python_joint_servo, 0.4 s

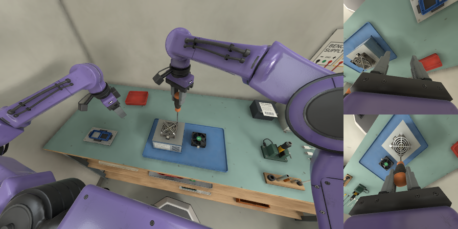R joints 132 -13 54 59 0 -98 110, 498 101 293, 0 0 -100, 45 89 0, 29. L joints 116 90 76 121 -50 -106 30, 430 367 213, 17 -12 -98, 57 82 0, 56. Torso joints 737. Base. Head 16 50. Camera 124 22 648, 62 18 -77, 28 -96 0
right.servo_j([2.309, -0.231, 0.936, 1.031, -0.007, -1.717, 1.916])
right.gripper.move(0.029)
left.servo_j([2.018, 1.576, 1.321, 2.113, -0.872, -1.856, 0.531])
left.gripper.move(0.056)
torso.move(0.737)
base.move(0.000, 0.000, 0.000)
head.move(0.281, 0.872)

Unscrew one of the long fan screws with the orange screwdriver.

right.servo_j([2.154, -0.155, 1.188, 1.023, -0.252, -1.852, 0.918])
right.gripper.move(0.019)
